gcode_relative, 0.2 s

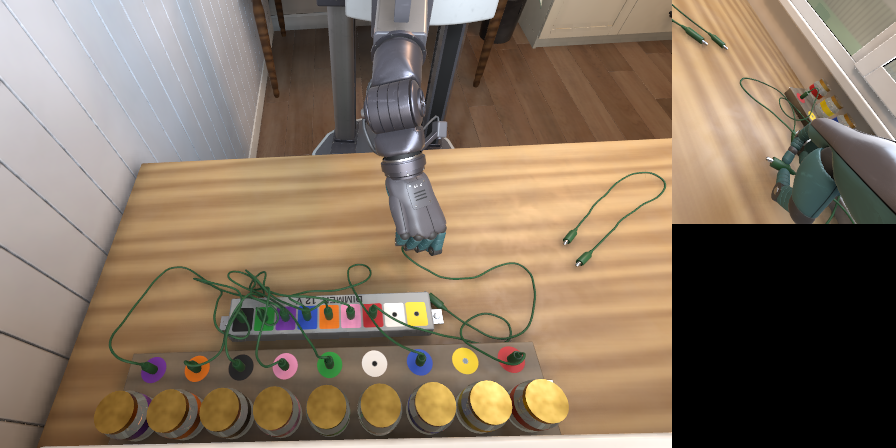R 690 48 31, 6 -10 -99, 84 54 0, 0, tips 16 37 105, 20 56 104, 7 32 70, -8 29 63, -18 31 56. Base. Camera 1026 -17 582, -55 -11 -83, -12 99 -5

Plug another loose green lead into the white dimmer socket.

G91 G1 X-11.4 Y3.8 Z-17.0 A4.3 B2.7 C0.1 S0.3
M100 (thumb) -0.8 -1.9 1.8
M100 (middle) 0.0 0.0 -1.2
M100 (little) 0.3 -0.1 -1.0
